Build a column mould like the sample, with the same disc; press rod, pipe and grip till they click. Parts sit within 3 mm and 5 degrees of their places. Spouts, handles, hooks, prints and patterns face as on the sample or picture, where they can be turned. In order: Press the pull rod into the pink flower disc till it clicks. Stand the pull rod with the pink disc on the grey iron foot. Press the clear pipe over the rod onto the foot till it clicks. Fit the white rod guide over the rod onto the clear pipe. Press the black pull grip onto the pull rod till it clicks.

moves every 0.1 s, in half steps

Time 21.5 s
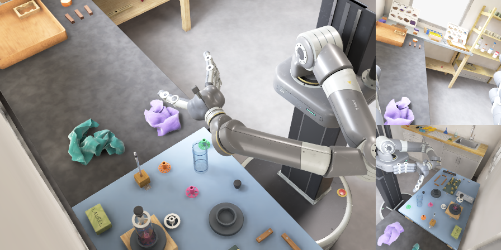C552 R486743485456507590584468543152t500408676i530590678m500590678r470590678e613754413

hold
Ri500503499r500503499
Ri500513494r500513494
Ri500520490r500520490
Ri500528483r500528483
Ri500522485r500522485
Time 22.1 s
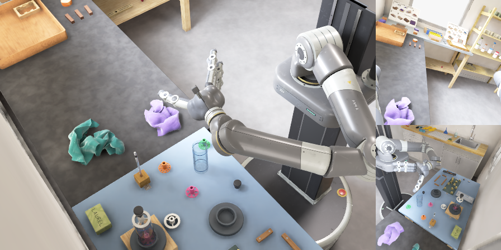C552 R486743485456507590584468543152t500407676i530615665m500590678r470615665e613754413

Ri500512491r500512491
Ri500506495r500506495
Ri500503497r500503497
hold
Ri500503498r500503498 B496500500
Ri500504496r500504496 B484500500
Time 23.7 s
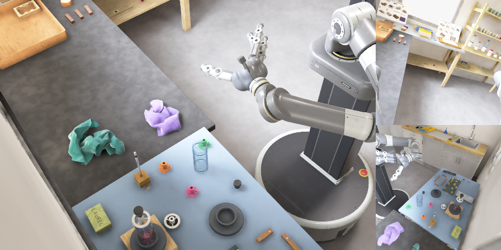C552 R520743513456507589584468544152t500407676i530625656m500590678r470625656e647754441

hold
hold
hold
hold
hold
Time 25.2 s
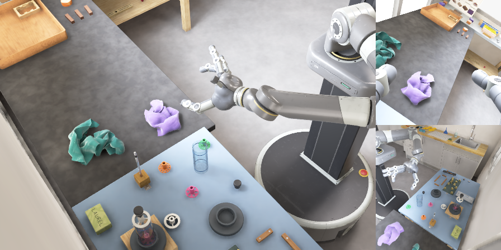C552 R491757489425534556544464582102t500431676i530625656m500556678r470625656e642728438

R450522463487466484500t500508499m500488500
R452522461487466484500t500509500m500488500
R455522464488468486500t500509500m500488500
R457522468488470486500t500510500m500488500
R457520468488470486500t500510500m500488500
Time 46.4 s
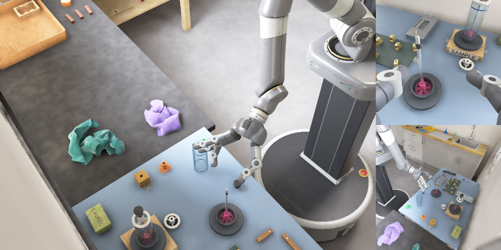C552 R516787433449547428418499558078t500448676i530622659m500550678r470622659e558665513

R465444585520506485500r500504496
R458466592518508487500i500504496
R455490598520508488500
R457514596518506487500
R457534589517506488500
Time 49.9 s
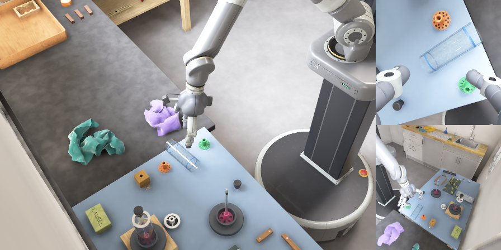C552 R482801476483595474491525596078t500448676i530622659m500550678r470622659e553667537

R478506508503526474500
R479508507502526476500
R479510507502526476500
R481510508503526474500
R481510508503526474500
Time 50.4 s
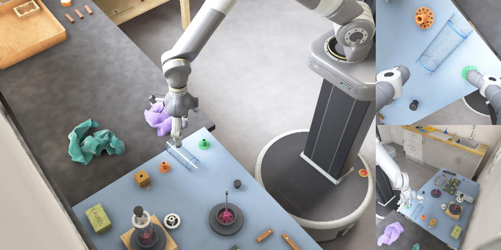C552 R477803479501598478522521595078t500448676i530622659m500550678r470622659e545676534

R478510508502526476500
R478512508502526476500
R481514508502526476500
R479514507502526476500
R478516508500526474500
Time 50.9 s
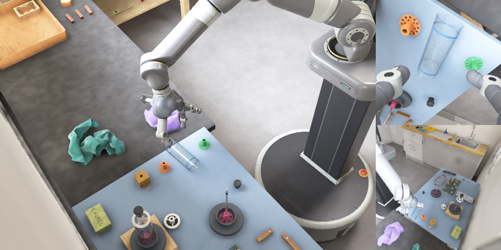C552 R471806481519595477549511586078t500448676i530622659m500550678r470622659e537688531

R480518509500526474500
R481522508502526476500
R482524506502526476500
R488524506502522478500
R491522505501518483500
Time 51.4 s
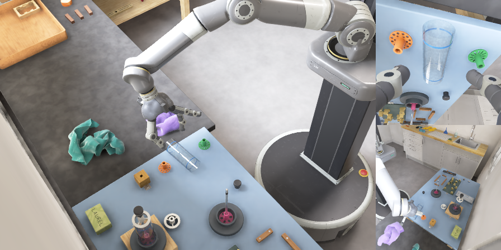C552 R467812483535589472569496572078t500448676i530622659m500550678r470622659e529707528

R495520503500512490500
R499518502499506494500
R500510500
hold
hold
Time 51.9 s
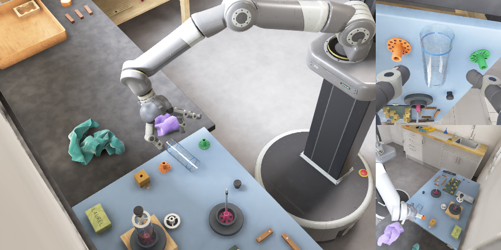C552 R467815483537588470572493569078t500448676i530622659m500550678r470622659e528713527

R500516500t500504500i500503498m500496500r500503498e499510507
R500534500502500501500t500505500m500495500
R499546502m500495500
R500550500t500505500m500495500
R500544500t500505500m500495500
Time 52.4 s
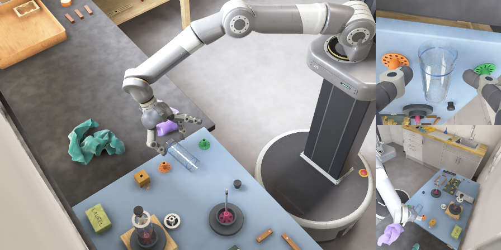C552 R467826483537588470572493569067t500453676i530624657m500544678r470624657e526720527

R500534500t500505500m500495500
R500522500t500505500m500495500
R500512500t500505500m500495500
R500504500t500505500m500495500
Rt500505500m500495500
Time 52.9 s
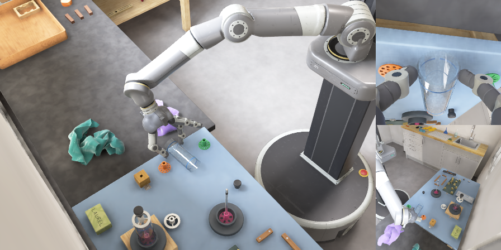C552 R466830483537588470572493569053t500460676i530625657m500537678r470625657e526724527

Rt500506500m500495500
Rt500506500m500495500
Rt500505498i500499501m500492498r500499501
Rt500515496i500494505m500476493r500494505
Rt500524492i500493506m500461485r500493506
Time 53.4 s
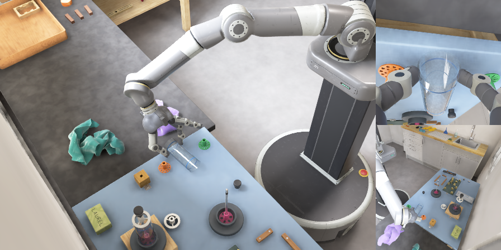C552 R466830483537588470572493569047t500464676i530622659m500534678r470622659e526724527

Rt500527491i500492506m500458483r500492506
Rt500529490i500492506m500458482r500492506
Ri500492506m500458482r500492506
R500496500i500492505r500492505
R500478500t500528491i500492505r500492505
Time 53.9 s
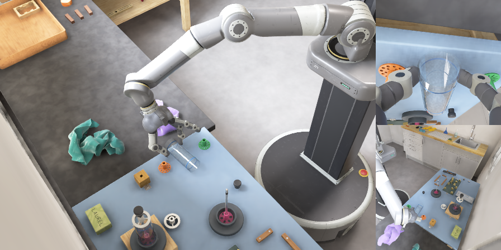C552 R466830483537588470572493569046t500465675i530609668m500534678r470609668e526724527

R500454500502498501500i500492505r500492505
R502422497503494510500i500492505r500492505
R508402493502488520500i500492505r500492505e527382514
R513394487504484527500i500492504r500492504e538372513
R517398482505480529500
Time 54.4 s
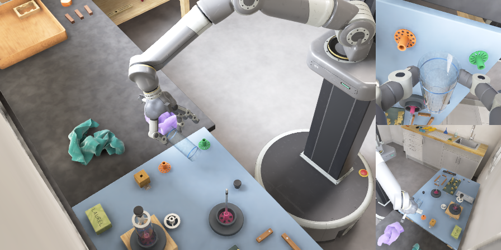C552 R468806481524594476565503576046t500465675i530598675m500534678r470598675e532699529

R518406474505480529500
R524416470506480531500i500498501r500498501
R526424467506480531500
R529430464503480531500
R530436460505480529500
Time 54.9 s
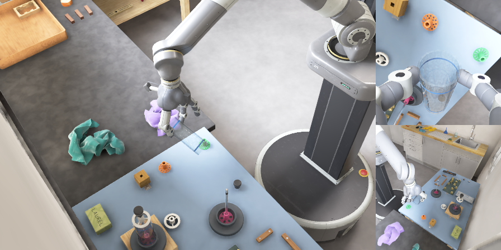C552 R474785472498598483546516587046t500465675i530595676m500534678r470595676e550671526

R531440458506480531500
R532446457506480531500e567442487
R535450456505480529500
R533454455503480531500
R536456452505482532500
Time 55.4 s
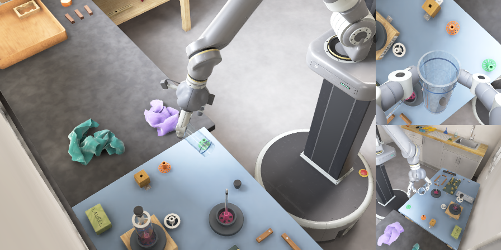C552 R483770460471595485522522595046t500465675i530595676m500534678r470595676e569655521

R537460450505482532500
R537462450505480532500
R537464450506480531500
R537468450505482529500
R527478463504488521500
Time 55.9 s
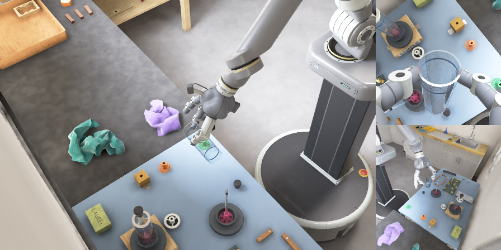C552 R493760446448583482498521598046t500465675i530595676m500534678r470595676e588646513

R515488481501494511500
R506492489501496508500
R509492489501494508500
R511492486502496507500
R511494486502496507500
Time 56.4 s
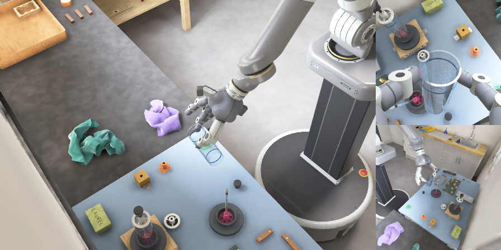C552 R495758442442579480492519598046t500465675i530595676m500534678r470595676e593645510

R509494489501496508500e521496483
R509492489499496507500e532496477
R511490486501496506500e535498472
R510494487502496507500e534502471
R507494488502496507500e534502471
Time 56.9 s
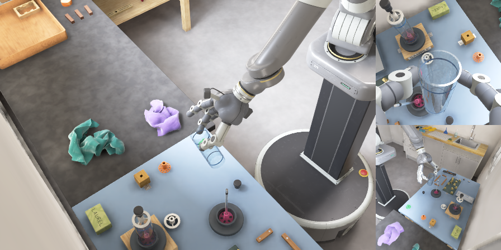C552 R498756438438576479487517598046t500465675i530595676m500534678r470595676e601644504

R509492489502496507500e535502472
R510492487499496507500e535502472
R510494487499496507500e535504472
R507490488502496507500e534506473
R509492489502496507500e533506475
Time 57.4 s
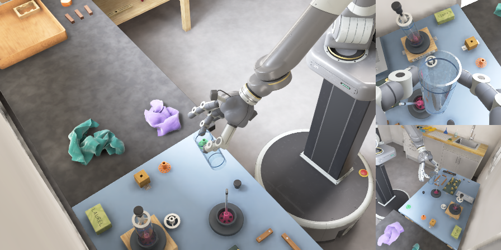C552 R500754435434572476482515597046t500465675i530595676m500534678r470595676e610645496

R509494489502496507500e533508475
R509492489501496508500e535510472
R513488480500496510500e546512468
R518486474501494511500e559518458
R521484471503492515500
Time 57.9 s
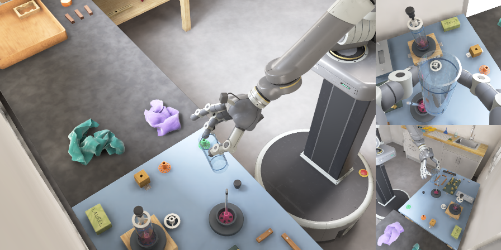C552 R504751430430566473475512596046t500465675i530595676m500534678r470595676e622648488

R522484469503492515500
R527484463502490517500
R537480447503486522500
R545484434504484527500e604568437
R543498440504486524500
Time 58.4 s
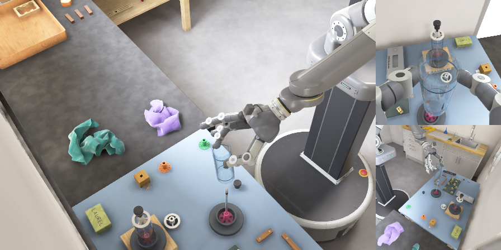C552 R513746416422553467462503593046t500465675i530595676m500534678r470595676e644660474

R528514458501490518500
R513524480500494510500e536550465
R504524495501498506500e511526480
R499514502e503512490
Re500502497
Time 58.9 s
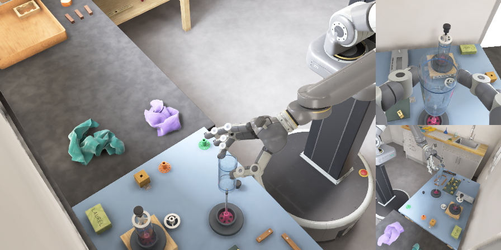C552 R516751411419547464459499591046t500465675i530595676m500534678r470595676e653671466

hold
hold
R499518502
R499540502
R500558500e492530471
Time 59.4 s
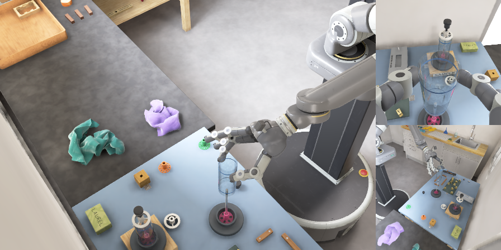C552 R516757411419547464459499591046t500465675i530595676m500534678r470595676e653674463

R500568500
R499572502e485534468
R499572502
R499572502
R502572501500498497500
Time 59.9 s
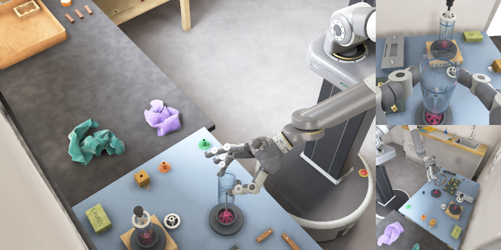C552 R515777412419547464459499591046t500465675i530595676m500534678r470595676e650686454

R502572501e478534473
R500570500e484542472
R500566500e491550473
R502560501e496548476
R502544501e492532484
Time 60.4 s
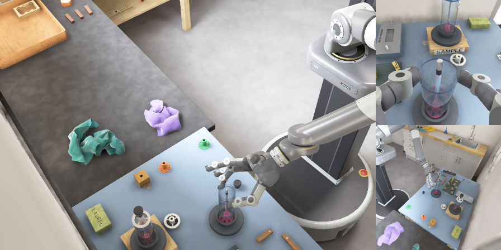C552 R516796412420548463458500591046t500465675i530595676m500534678r470595676e647698446

R502528501e492516491
R500512500e492504497
R500504500e496500499
Re497498500
hold
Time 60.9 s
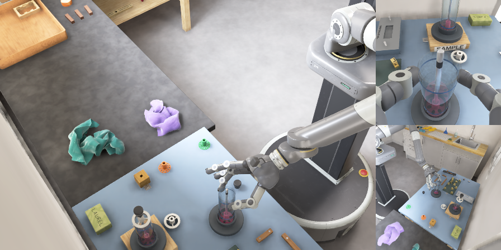C552 R516798412420548463458500591046t500465675i530595676m500534678r470595676e645701445

hold
R500504500
R500510500502500501500t500527491m500457481
R499514502
R500516500
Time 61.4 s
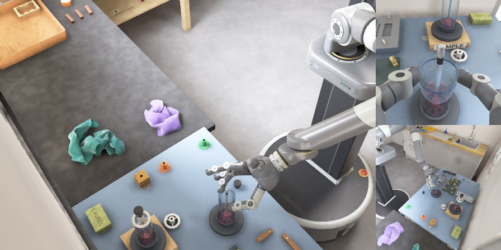C552 R516801412420547463458499591046t500465675i530595676m500534678r470595676e646703444

R499518502
R499518502
R500516500
R500514500
R502516501
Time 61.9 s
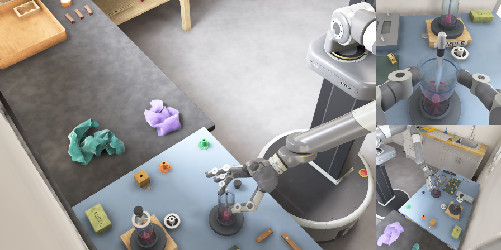C552 R515804412420547463458499591045t500465675i530595676m500533678r470595676e645706442

R500520500
R500524500t500528491m500458483
R500528500
R500528500
R498524499
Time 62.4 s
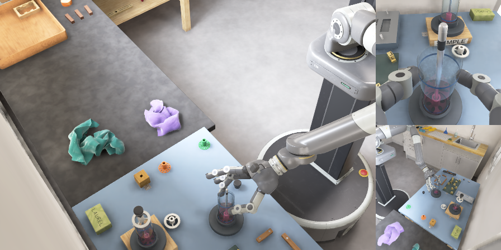C552 R516806411420547463458499591045t500465675i530595676m500533677r470595676e645709442

hold
hold
hold
R497506500t500521494m500467489
R499500502t500507499m500488498
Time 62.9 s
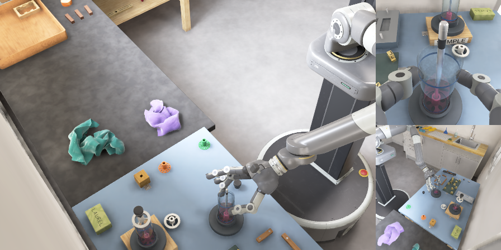C552 R516806412420547463458499591046t500465675i530595676m500534678r470595676e645709442

R499500502t500499500m500501500
Rt500498500m500502500
Rt500497500m500502500
Rt500496500m500503500
R500492500t500495500i500514492m500505500r500514492
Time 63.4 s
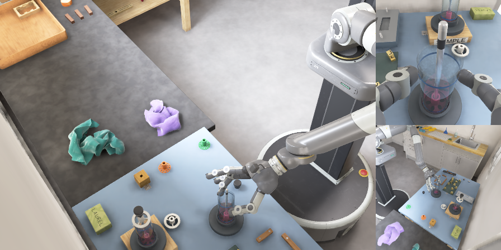C552 R516806412420547463458499591054t500460676i530595676m500537678r470595676e645708442

R500482500i500519489m500504500r500519489
R499472502i500520488r500520488
R499466502i500517488r500517488
R500466500i500512491r500512491
R500470500
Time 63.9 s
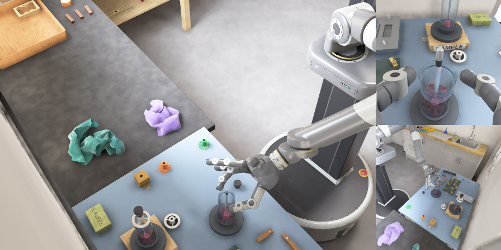C552 R516798412420547463458499591060t500457676i530622659m500540678r470622659e645701444

R500482500i500504497r500504497
hold
hold
Rt500504500m500496500
Rt500505500m500495500
Rm500495500
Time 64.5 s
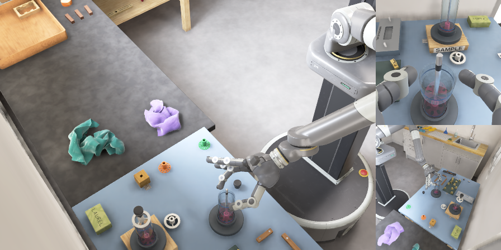C552 R516797412420547463458499591055t500460676i530623659m500538678r470623659e645699445

Rt500505500i500502498m500495500
Rt500505500m500495500r500502498
Rt500500501m500499500
Rt500509498i500500499m500485496r500500499
Rt500519494i500497502m500469489r500497503
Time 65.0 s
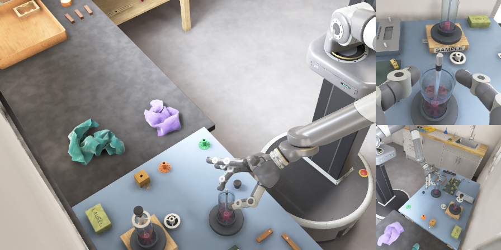C552 R516797412420547463458499591047t500463676i530621661m500533678r470621661e645699445

Rt500529490i500494505m500459483r500494505
Ri500494505r500493506
Ri500495504m500459483r500492506
Rt500527491i500496503r500493505
Ri500496503r500495503
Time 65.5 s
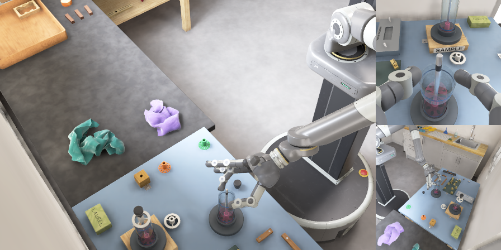C552 R516796412420547463458499591044t500465675i530611668m500532677r470608670e645699445

R500502500
R500508500
R500512500
R500518500
R498524499
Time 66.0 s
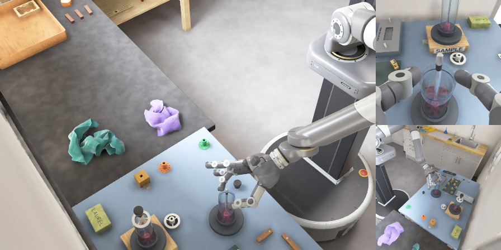C552 R515797412419546463458499591044t500465675i530609670m500532677r470602674e645700445

R499526502
R499528502
R500530500
R498532499
R497532500
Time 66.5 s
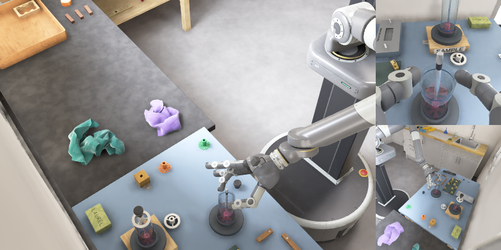C552 R515797412419546463458500591045t500465675i530609670m500533677r470602674e645701444

hold
hold
R499516502t500514497m500478494r500503498
R500502503t500501500m500499500r500501500
R499500502t500499500m500501500
R499498502t500497500m500502500r500501499
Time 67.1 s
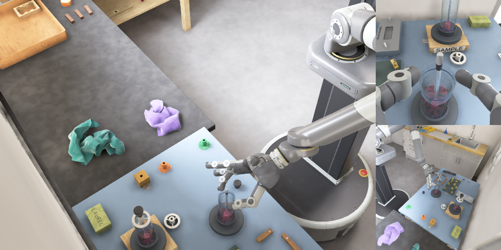C552 R516797412420547463458499591048t500463676i530609670m500534678r470602674e644699445

Rt500497500m500503500
Rt500492500i500504497m500508500r500507496
Rt500486500i500507494m500512500r500514490
R500500500t500489500i500510492r500517488
Rt500494500i500508493r500514489
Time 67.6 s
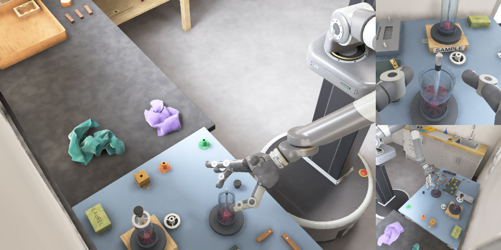C552 R515797412420547463458499591070t500452676i530611668m500545678r470614666e644698445

R500498500t500504500i500514489m500496500r500511491
R506482502t500512500m500488500
R512462507t500512500
R518436512501498498500t500502500m500498500e518440535
R523414513501494498500t500510498i500501499m500485497r500499500
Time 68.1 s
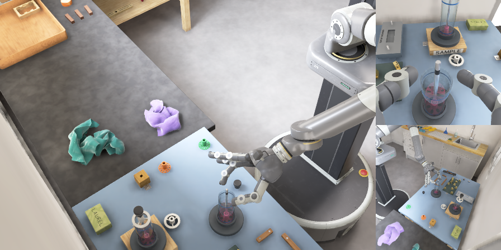C552 R518788413420548463457499590053t500460676i530623659m500536678r470623658e647690450

R516404515502492497500t500505500i500502498m500497500r500501498
R501404518504490495500t500510498i500500499m500486497r500500499
R476420514505490494500t500500501i500503497m500503502r500505496
R453442511505490494500t500499501i500505496r500503497e429428553
R437470506504488495500t500498501i500505496e417456531
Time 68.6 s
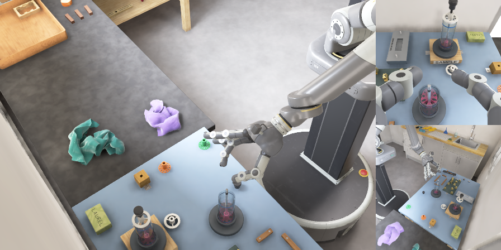C552 R515765417426553458449498586041t500465675i530621661m500530678r470620661e637664468

R431492504504488495500i500504496r500505496
R428502504504488495500r500505496
R429514505504488495500m500501500
R435528504504488495500i500504496r500504496
R436538503505488494500
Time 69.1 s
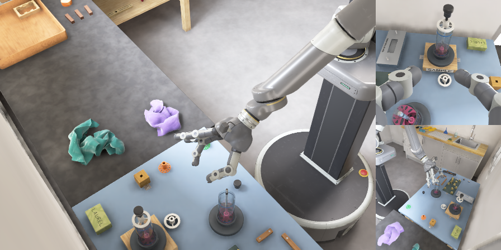C552 R496768418433557452440496580045t500465676i530621660m500533678r470623659e610660472

R436552503505486494500e407526495
R436564503505486494500
R442578499508484493500
R448590497506482492500e408558488
R457598496506484492500e417568482
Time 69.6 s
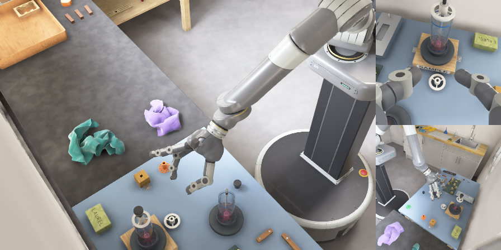C552 R479786418444564447429496570045t500465676i530622660m500533678r470625657e585671470

R467602494506484492500e427572480
R476602491505486494500
R481602492504488495500
R486590492504490495500e456570485
R492574491502492497500e470560486
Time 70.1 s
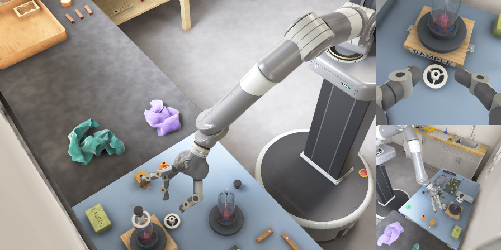C552 R472813416455570444420497560045t500465676i530622660m500533678r470625657e567691466

R496554492503494500500e482546488
R497534498
R500516500
hold
hold
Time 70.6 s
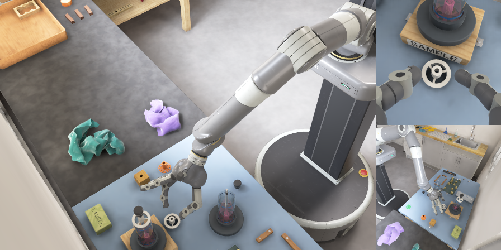C552 R472822415457570444419496558045t500465676i530622660m500533678r470625657e564698464

hold
R495510496t500503500i500503497m500496500
R493520492501500498500t500505500m500494500
R492530488
R490530487t500504500m500494500
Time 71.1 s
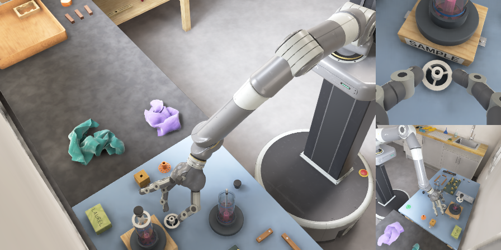C552 R470826413457571444418497558037t500468676i530621660m500528678r470625657e563701464

R492526491t500504500m500494500e482520506
R493520492t500504500m500494500e481514511
R497512495t500504501m500494500
R498506496t500504501m500494500
Rt500505500m500494500
